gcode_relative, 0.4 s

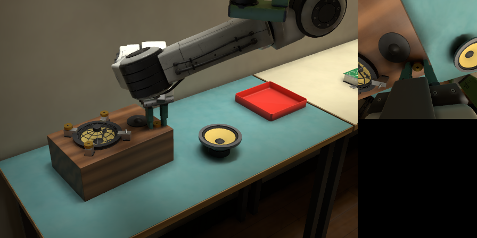R 730 -138 935, 0 0 -100, -77 -64 0, 33. Base. Camera 329 967 1650, 25 -82 -51, -96 -29 0

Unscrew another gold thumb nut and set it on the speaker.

G91 G1 X12.7 Y2.0 Z36.0 A0.0 B0.0 C-28.3 S33.0
